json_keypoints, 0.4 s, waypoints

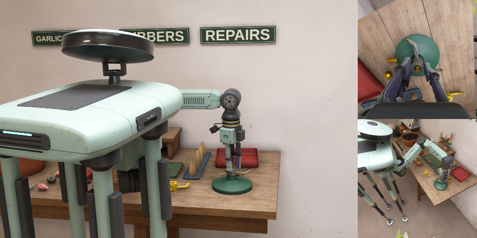R 614 -177 87, 0 0 -100, -99 15 0, 30. Base. Camera -980 -735 720, 87 42 -26, 42 -91 -4
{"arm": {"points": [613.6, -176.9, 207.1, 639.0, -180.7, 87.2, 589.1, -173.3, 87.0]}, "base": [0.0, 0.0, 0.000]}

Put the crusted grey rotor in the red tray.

{"arm": {"points": [613.6, -176.8, 209.1, 624.0, -178.5, 89.1, 604.1, -175.5, 89.1]}, "base": [-0.2, 0.0, 0.000]}
